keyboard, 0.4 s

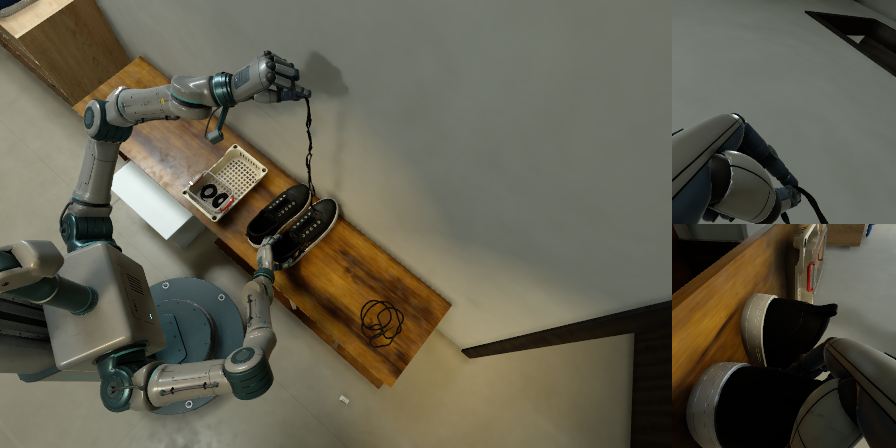R -132 1366 410, 64 60 48, -60 -1 80, 72, tips 12 8 122, 21 94 122, 3 96 123, -15 84 119, -28 87 105. L -35 664 516, 92 38 7, -38 93 -3, 0, tips 15 -42 123, 19 -50 119, 6 -34 72, -8 -29 64, -17 -31 57. Camera 1849, 3 94 35, 100 -4 0

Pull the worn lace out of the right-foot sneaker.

R> x14
